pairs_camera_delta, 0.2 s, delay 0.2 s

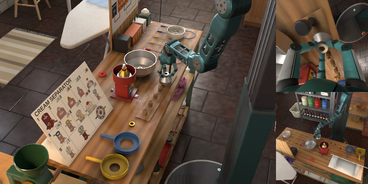R 159 -102 1997, -1 76 65, 21 64 -74, 28, tips 0 -22 151, 19 11 151, -20 11 151. Base. Camera 1290, 1 -76 -65

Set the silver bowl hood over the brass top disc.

position x=-13 y=-59 z=-58 grip=-15 thumb thumb_x=+0 thumb_y=+16 thumb_z=-7 index index_x=-19 index_y=-12 index_z=-11 middle middle_x=+20 middle_y=-13 middle_z=-11 | base forward=+0 left=+0 turn_left=+0.0
